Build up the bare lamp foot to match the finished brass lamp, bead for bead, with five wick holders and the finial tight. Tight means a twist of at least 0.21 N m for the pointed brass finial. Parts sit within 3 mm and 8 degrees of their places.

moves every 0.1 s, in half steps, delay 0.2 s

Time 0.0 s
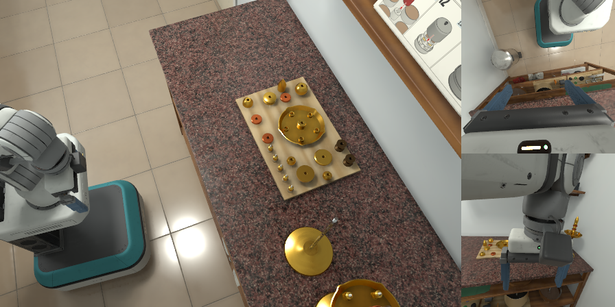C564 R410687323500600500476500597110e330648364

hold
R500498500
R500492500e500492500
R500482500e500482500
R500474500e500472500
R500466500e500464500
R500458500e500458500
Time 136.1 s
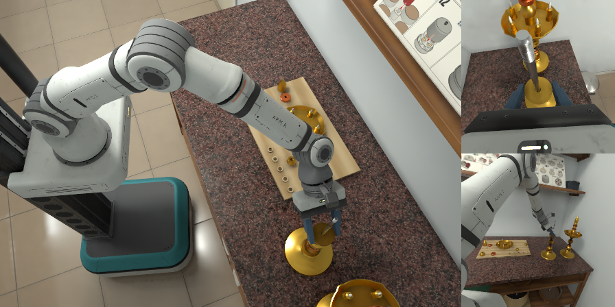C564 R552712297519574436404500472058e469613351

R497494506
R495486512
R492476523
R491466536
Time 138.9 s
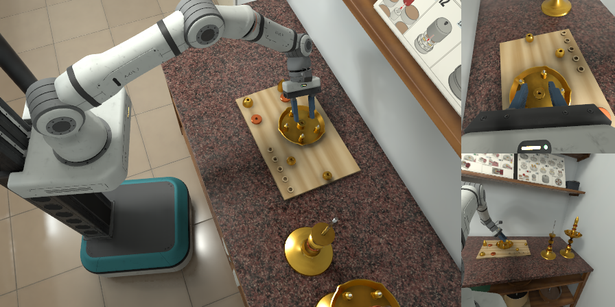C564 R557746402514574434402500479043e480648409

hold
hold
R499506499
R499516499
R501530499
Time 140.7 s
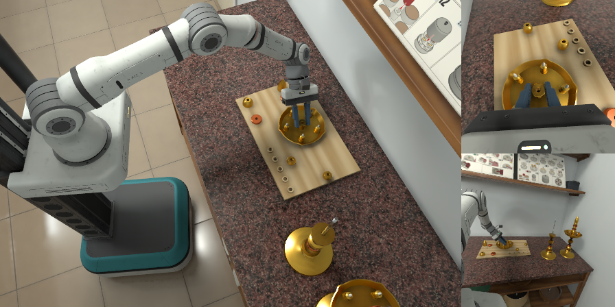C564 R557755401514574435402500479028e481655410

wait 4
R500502500
hold
hold
R500494500
R500482500
R501462499
R498440496
R494416486
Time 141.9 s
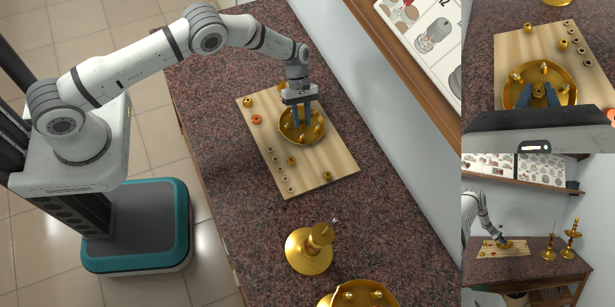C564 R557754401514574435402500478028e481654410

R489406471
R484396450
R476396432
R474392419
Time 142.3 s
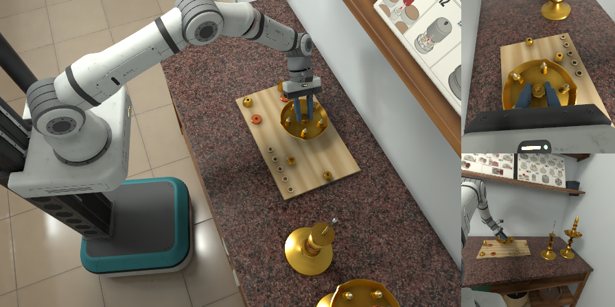C564 R557740398515574435402500478028e479642407

R472394412
R475394409
R477394408
R476394405500498500500
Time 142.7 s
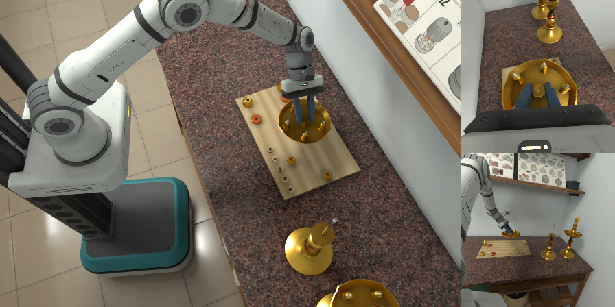C564 R552720382515574435402500478028e472621397

R478396403
R481400400
R485402399
R487406396
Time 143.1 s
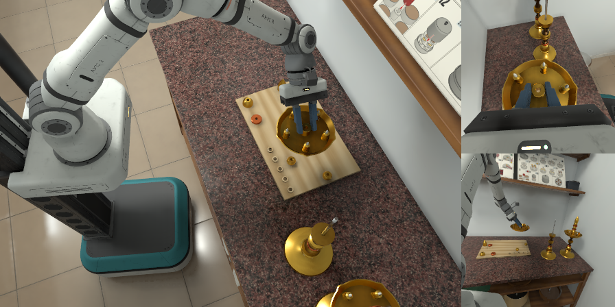C564 R547700363515575435403500477028e462605385

R490410393497498500500
R496416390
R501424387500498500500
R510436384500498500500
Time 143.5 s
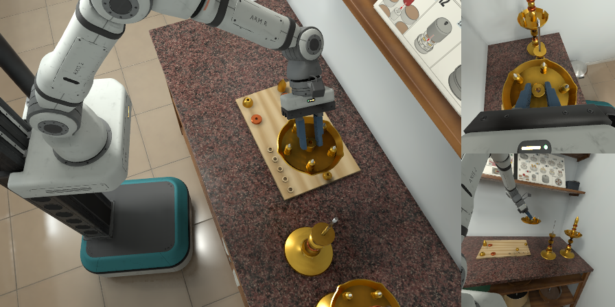C564 R544681341515575435403500477028e453595374

R514450385499498499500
R521468394499496499500
R525484406
R525500423
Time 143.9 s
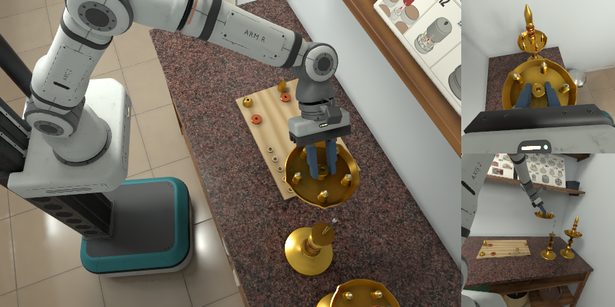C564 R546669317516575436403500475028e450593364

R522512441499498499500
R516518463499496499500
R509518478
R504512493
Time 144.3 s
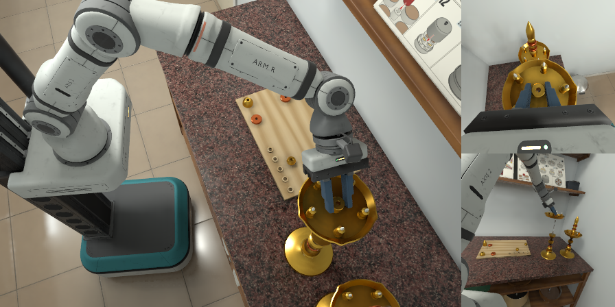C564 R551669300518575436404500473028e454597356

R503506500
R500500503
hold
hold
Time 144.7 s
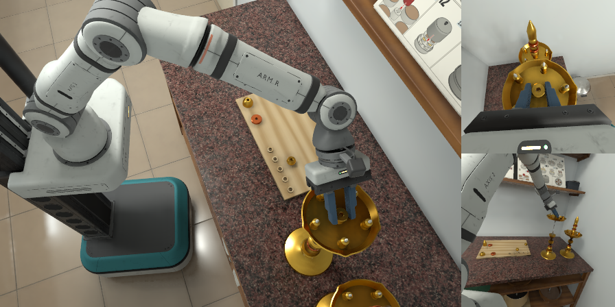C564 R553672297519574436404500472028e456599354

hold
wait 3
R496492502
hold
hold
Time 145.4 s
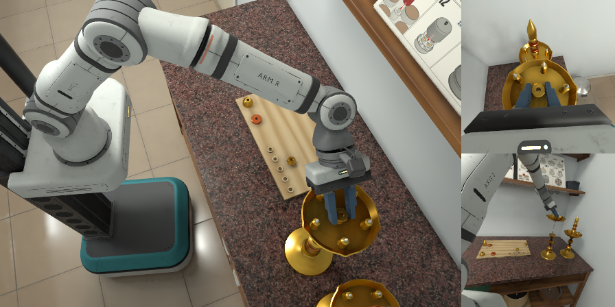C564 R553673297519574436404500472028e456599354

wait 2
R499498501
R497502503
R497506503
R499506501
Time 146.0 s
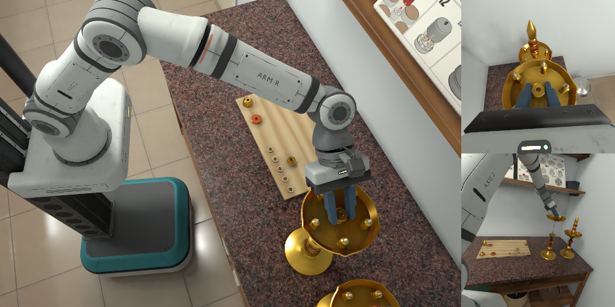C564 R552673297519574436404500472028e456599354

R499504501
R499502501
R499500501
hold
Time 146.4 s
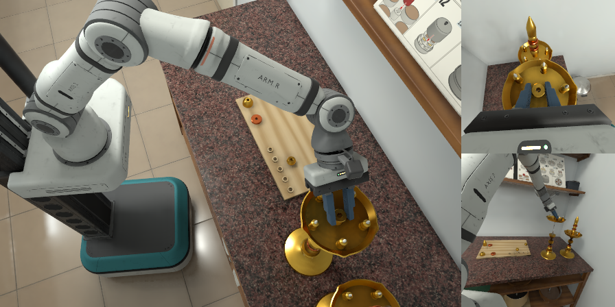C564 R552675297519574436404500472028e457600354

hold
hold
R499508501
R499524501499498499500
R499554501500496500500
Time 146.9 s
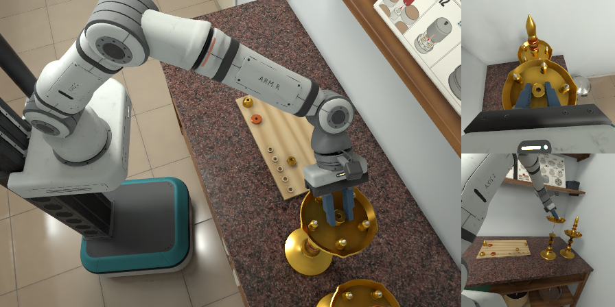C564 R552676297519574436404500472028e457600354

R497576503500496500500
R499594501500496500500
R499590501500496500500
R497576503500496500500
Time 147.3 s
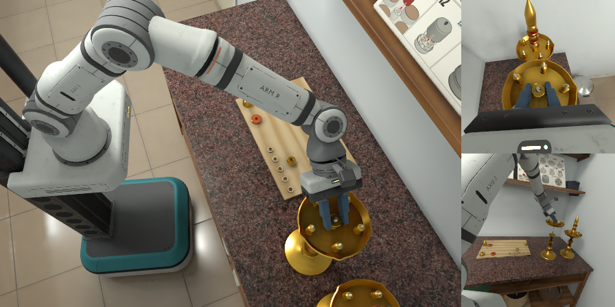C564 R552686297520574436405500470028e460602353

R497558503
R497532503500498500500
R497512503
hold
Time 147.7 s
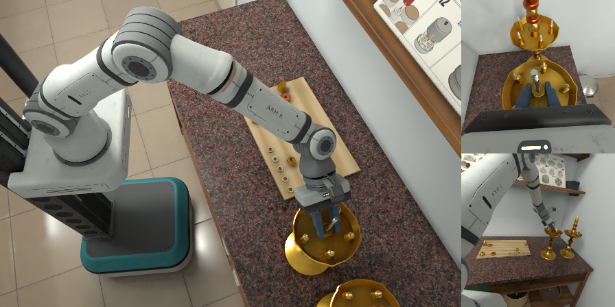C564 R553704297521574437405500468028e465608352

R499496501
hold
hold
R497498500500500500514
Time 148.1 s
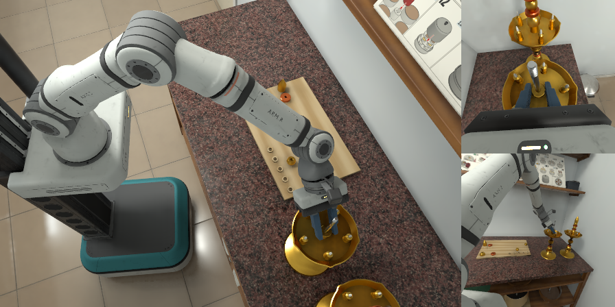C564 R553706297522575437405500467028e466609352

hold
hold
hold
hold
hold
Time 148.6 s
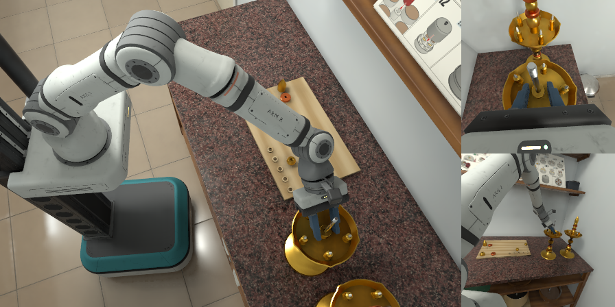C564 R552705297522574437405500467041e466609352

R499498501
R497494506
R496486513
R491472524
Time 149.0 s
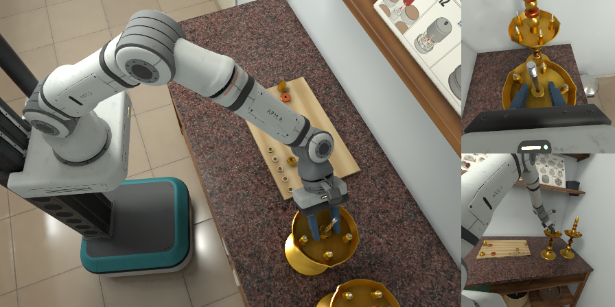C564 R552706297522575437405500467042e466609352

R486460536
R481452553
R477450572
R471456593
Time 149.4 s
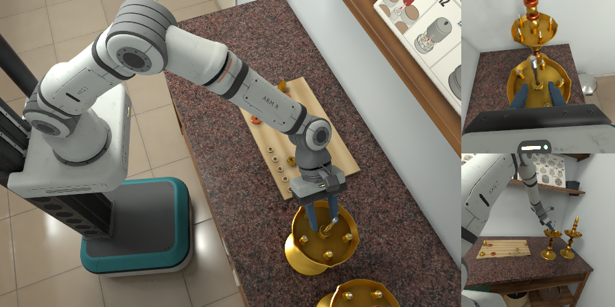C564 R550700303522575437405500467042e463605355

R465468609500502500510
R459486620
R458502628
R458518630499502501500
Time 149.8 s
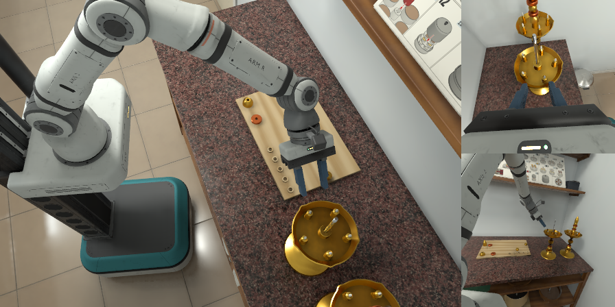C564 R544692323522574437405500468048e456597364

R460528632
R460540629
R461546627
R460552626501502501500
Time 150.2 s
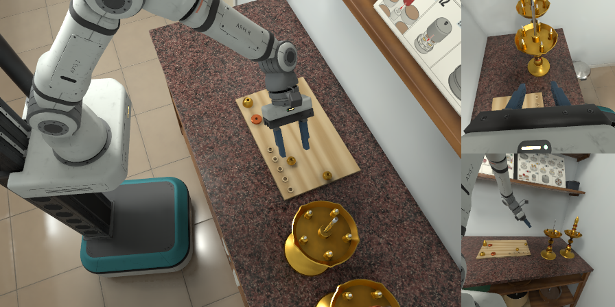C564 R536695349521574436405500469052e452595376

R461556625
R464560622
R464564619500502500500
R462566618
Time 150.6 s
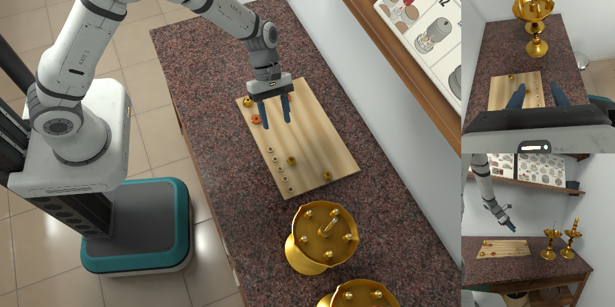C564 R528706375520574436405500469052e453598389

R463570616
R466572613
R467574609
R469574602501502501500
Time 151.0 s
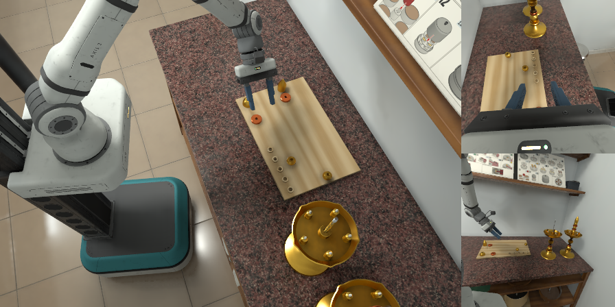C564 R520720399520574436405500470052e456606405

R471572590
R477568572501502499500
R484562553501502499500
R490552534
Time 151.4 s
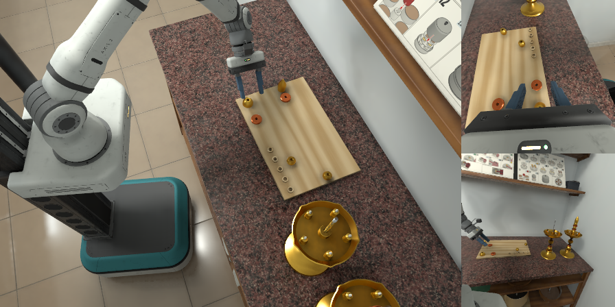C564 R514735420519574436404500471052e457618420

R495540520
R499526507
R499514501
hold
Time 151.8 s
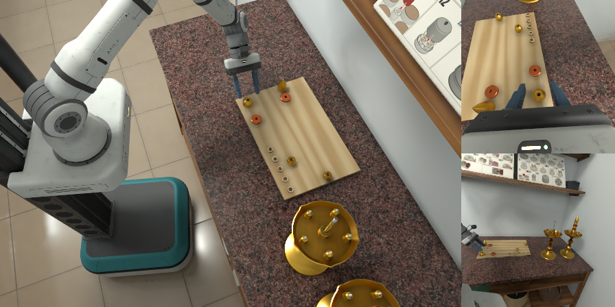C564 R512745426519574436404500472052e459628427

hold
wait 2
R501500499
hold
R501500499
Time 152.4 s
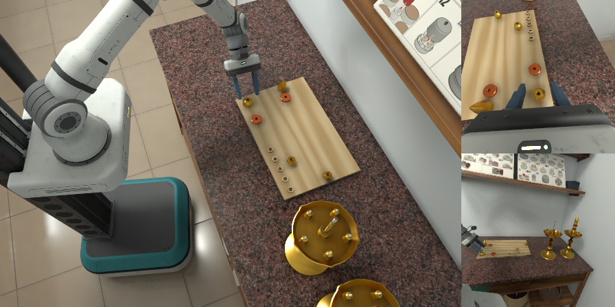C564 R512746426519574436404500472052e459629428

hold
hold
R501506501
R502512504
R502526504
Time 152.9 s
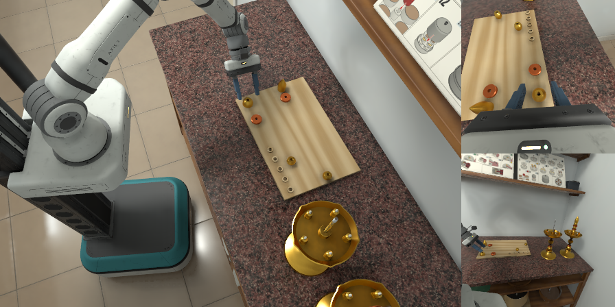C564 R513746426519574436404500472052e459629428

R500534503
R500540500
R500536500
R500528500
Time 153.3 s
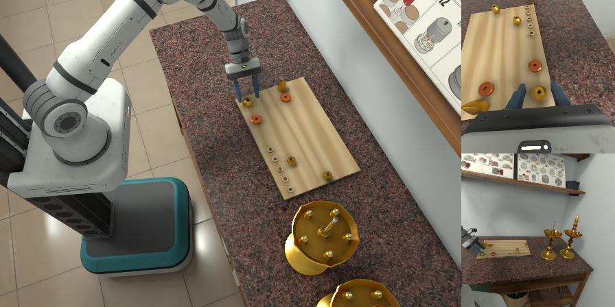C564 R513752427519574436404500472052e461633429

R500514500
R500506500
hold
R500500500500500500474
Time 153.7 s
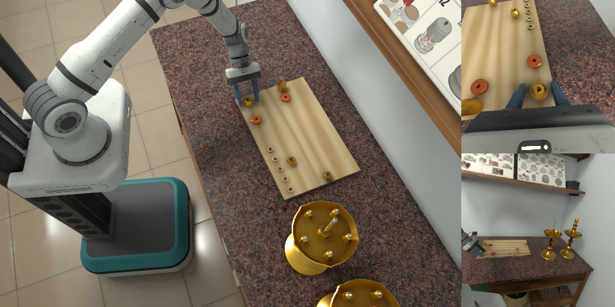C564 R513757427519574436404500472052e462637430

hold
hold
hold
hold
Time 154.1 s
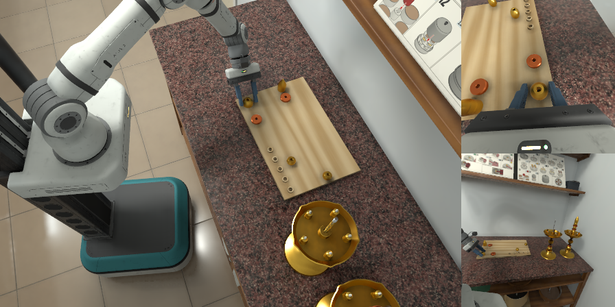C564 R513757427519574436404500472039e462638430

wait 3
R500490500
R500480500
R500462497
R501446493
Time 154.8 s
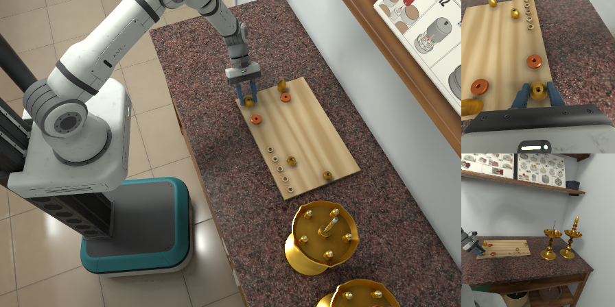C564 R513756427519574436404500472038e462637430

R506428479
R510418460
R517412434
R525412414
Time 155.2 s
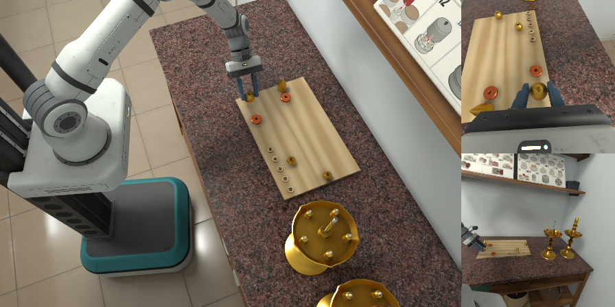C564 R514744424519574436404500472038e460629427

R530412400
R531414393
R530414391
R531414390
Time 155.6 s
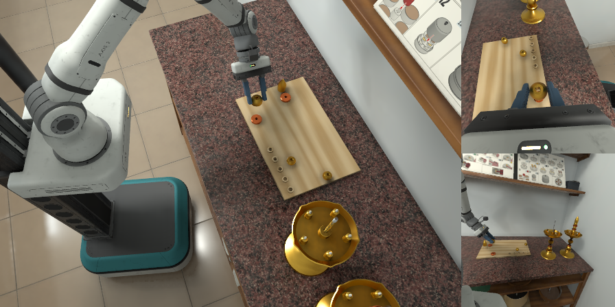C564 R519727406519575436404500472038e458614414

R533416391
R532418388
R532420388
R534420387
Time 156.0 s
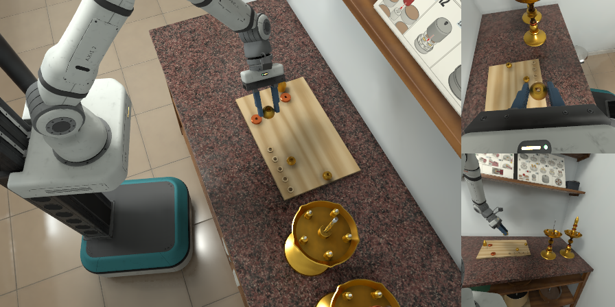C564 R525710383519575436404500472038e455602397

R534422387
R535424385
R535428383
R536432381500500500500
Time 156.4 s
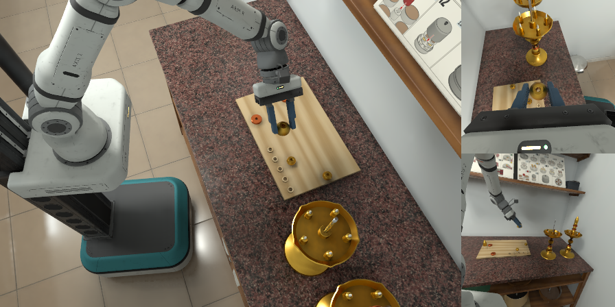C564 R532694359519574436404500472038e450594383

R538436380
R539440378
R539448378
R539456381
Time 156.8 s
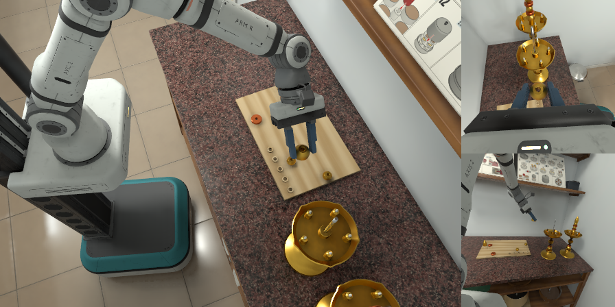C564 R540680335518575436404500472038e448592372

R537468390
R533480400
R528492417
R524502433
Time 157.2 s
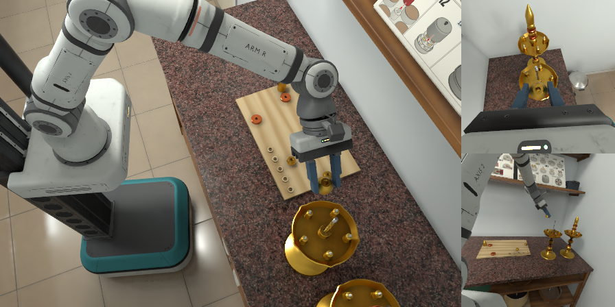C564 R547672311518575436404500472038e451594362

R517510453
R510514471
R504512487
R501510496
